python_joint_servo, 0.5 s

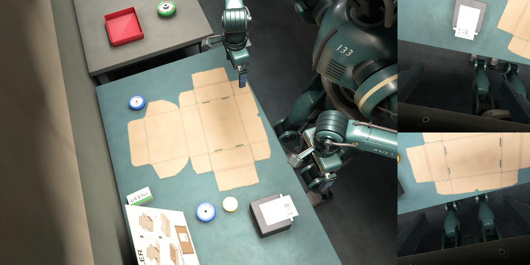R joints 118 23 -94 96 -64 95 -107, 416 -50 405, 0 0 -100, 0 -100 0, 110. L joints -4 118 24 120 123 -92 37, 331 332 404, 0 0 -100, 0 -100 0, 110. Torso joints 469. Base. Camera 648 629 1290, -5 -49 -87, -95 28 -10
right.servo_j([2.058, 0.396, -1.634, 1.668, -1.111, 1.652, -1.864])
right.gripper.move(0.110)
left.servo_j([-0.074, 2.054, 0.422, 2.088, 2.152, -1.598, 0.649])
left.gripper.move(0.110)
torso.move(0.469)
base.move(0.000, 0.000, 0.000)

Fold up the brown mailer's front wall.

right.servo_j([2.056, 0.395, -1.635, 1.664, -1.112, 1.652, -1.868])
left.servo_j([-0.080, 2.059, 0.425, 2.085, 2.153, -1.595, 0.648])
base.move(0.013, 0.000, 0.004)
